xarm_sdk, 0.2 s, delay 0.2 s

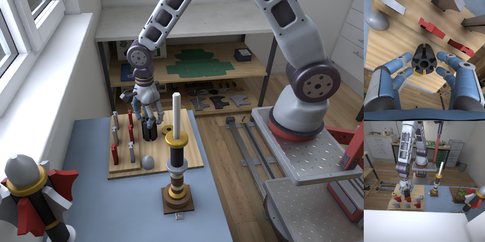R 788 -126 100, 0 1 -100, 51 -86 -1, 50, tips 18 -33 147, 18 33 147, -18 34 146, -18 -33 146. Base. Camera 790 617 686, -13 -77 -63, -99 16 1
arm.set_servo_cartesian([788.1, -125.9, 100.4, -179.6, 0.0, 30.9])
arm.set_gripper_position(335)
arm.move_thumb(18.4, -32.6, 146.7)
arm.move_index(18.4, 33.1, 146.6)
arm.move_middle(-18.4, 33.7, 146.3)
arm.move_ring(-18.4, -33.4, 146.5)
base.move(0.0, 0.0, 0.0)

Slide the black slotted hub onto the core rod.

arm.set_servo_cartesian([788.3, -126.1, 86.3, -179.7, -0.1, 30.9])
arm.set_gripper_position(263)
arm.move_thumb(18.4, -26.5, 146.8)
arm.move_index(18.4, 27.3, 146.8)
arm.move_middle(-18.4, 28.2, 146.4)
arm.move_ring(-18.4, -29.1, 146.5)
base.move(0.0, 0.2, 0.0)
